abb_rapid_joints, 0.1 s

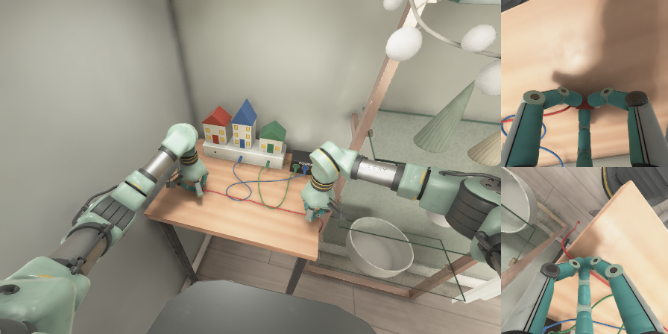R joints 79 21 -96 84 -129 95 118, 533 -90 25, 0 -1 -100, -14 99 -1, 0, tips 0 -7 146, 5 2 147, -5 2 147. L joints 47 31 -33 76 96 -134 -10, 563 315 14, 0 0 -100, -18 98 0, 12, tips 0 14 131, 12 -5 131, -13 -8 132. Torso joints 372. Base. Head 12 43. Camera 108 19 611, 71 15 -69, 21 -98 0
T_ROB_R: MoveAbsJ [78.5,21.2,-96.1,84.1,-128.8,94.9,117.9], vmax, fine, tool0;
T_ROB_R: g_MoveTo 0.0;
T_ROB_R: Set_thumb [0.0,-7.3,146.5];
T_ROB_R: Set_index [5.4,2.3,147.3];
T_ROB_R: Set_middle [-5.4,2.3,147.1];
T_ROB_L: MoveAbsJ [47.4,30.6,-33.0,76.1,95.8,-134.3,-9.6], vmax, fine, tool0;
T_ROB_L: g_MoveTo 12.4;
T_ROB_L: Set_thumb [0.0,14.3,131.3];
T_ROB_L: Set_index [12.5,-5.4,131.1];
T_ROB_L: Set_middle [-12.7,-7.5,131.5];
Set_torso [371.7];
Set_base [0.0,0.0,0.0];
Set_head [12.1,43.1];

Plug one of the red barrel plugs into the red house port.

T_ROB_R: MoveAbsJ [78.5,21.2,-96.1,84.1,-128.8,94.8,117.9], vmax, fine, tool0;
T_ROB_R: g_MoveTo 2.8;
T_ROB_R: Set_thumb [0.0,1.2,141.9];
T_ROB_R: Set_index [-7.1,-4.2,139.3];
T_ROB_R: Set_middle [7.1,-4.2,139.1];
T_ROB_L: MoveAbsJ [48.0,31.0,-29.8,69.4,91.1,-130.7,-29.8], vmax, fine, tool0;
T_ROB_L: g_MoveTo 0.2;
T_ROB_L: Set_thumb [0.0,10.3,128.7];
T_ROB_L: Set_index [5.5,-3.5,126.2];
T_ROB_L: Set_middle [-4.5,-1.6,126.5];
